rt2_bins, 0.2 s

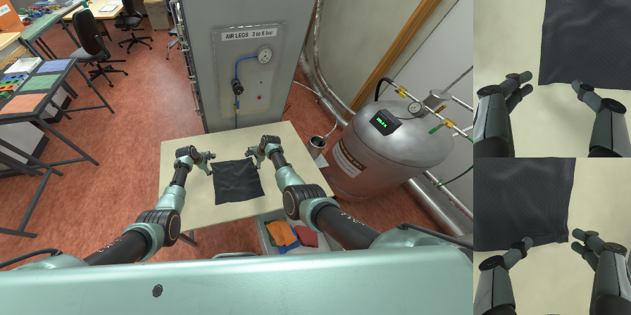R 637 -117 839, 25 25 -94, 92 22 31, 62, tips 0 -40 146, 12 39 147, -12 39 146. L 617 112 840, 33 -32 -89, -94 -13 -30, 62, tips 0 40 145, 12 -39 146, -12 -39 147. Base. Head -3 55. Camera 127 -3 1606, 57 -3 -82, -5 -100 0

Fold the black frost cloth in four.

0 121 130 130 128 138 126 129 128 128 128 128 128 128 128 128 128 116 128 130 131 138 131 130 128 128 128 128 128 128 128 128 128 128 128 128 128 128
